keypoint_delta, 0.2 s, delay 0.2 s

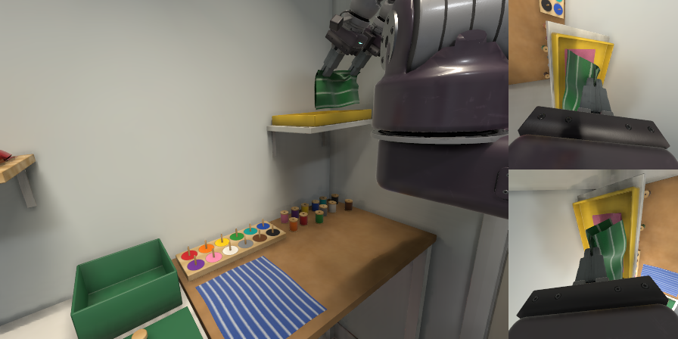R 338 -99 837, -36 76 54, 43 65 -62, 3. L 225 -94 758, -36 76 54, -42 -65 64, 3. Base. Camera 1246, -2 25 97, 100 7 0

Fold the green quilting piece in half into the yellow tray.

R463509554494492507497499502 L464509555495493506499500501 B500500500
